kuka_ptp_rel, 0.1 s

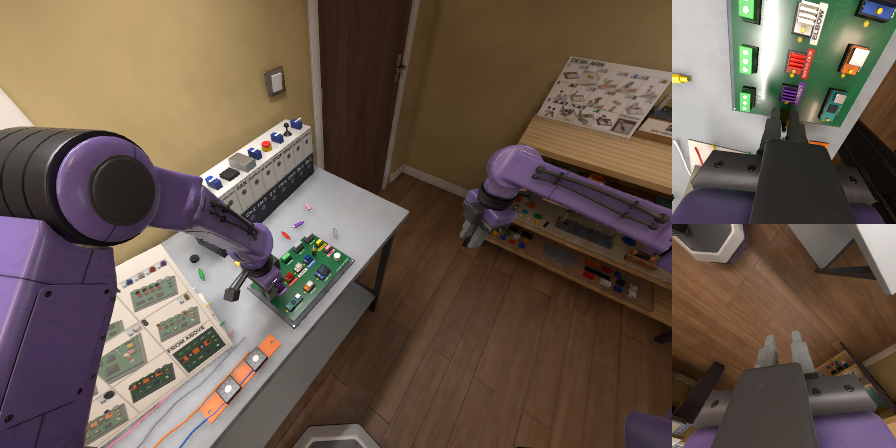R joints 110 63 67 95 -50 -101 -43, 524 -353 1046, 0 0 -100, 97 24 0, 23. L joints 129 -8 9 103 4 -30 -18, 476 159 907, -1 0 -100, -65 -76 1, 13. Torso joints 828. Base. Camera 130 -4 1543, 68 -3 -74, -5 -100 0

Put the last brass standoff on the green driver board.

L: GRIP(0.0)
